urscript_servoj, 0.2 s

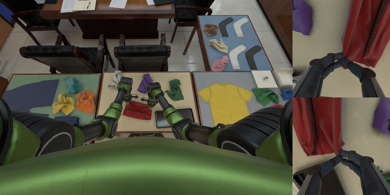R joints -25 5 71 19 -105 33, 395 -43 853, 10 0 -99, 99 -14 10, 0, tips 0 -5 142, 12 6 144, -12 7 144. L joints -12 8 68 2 -110 4, 436 147 853, 10 0 -99, -99 14 -10, 0, tips 0 7 143, 12 -5 145, -12 -6 145. Torso joints 828. Base. Head 0 69. Camera 90 0 1808, 36 0 -93, 0 -100 0
servoj([-0.4395, 0.0957, 1.2350, 0.3290, -1.8262, 0.5736]) # right
rq_move(255) # right
set_thumb([0.000, -0.005, 0.142]) # right
set_index([0.012, 0.006, 0.144]) # right
set_middle([-0.012, 0.007, 0.144]) # right
servoj([-0.2063, 0.1330, 1.1891, 0.0287, -1.9155, 0.0778]) # left
rq_move(255) # left
set_thumb([0.000, 0.007, 0.143]) # left
set_index([0.012, -0.005, 0.145]) # left
set_middle([-0.012, -0.006, 0.145]) # left
set_torso([0.828])
set_base([0.000, 0.000, 0.0000])
set_head([0.0002, 1.1982])

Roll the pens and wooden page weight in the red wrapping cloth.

servoj([-0.4532, 0.0624, 1.2953, 0.3296, -1.8224, 0.5988]) # right
set_thumb([0.000, 0.000, 0.139]) # right
set_index([0.012, 0.002, 0.143]) # right
set_middle([-0.012, 0.003, 0.143]) # right
servoj([-0.2024, 0.0931, 1.2587, 0.0170, -1.9207, 0.0660]) # left
set_thumb([0.000, 0.000, 0.140]) # left
set_index([0.012, 0.000, 0.143]) # left
set_middle([-0.012, -0.001, 0.143]) # left
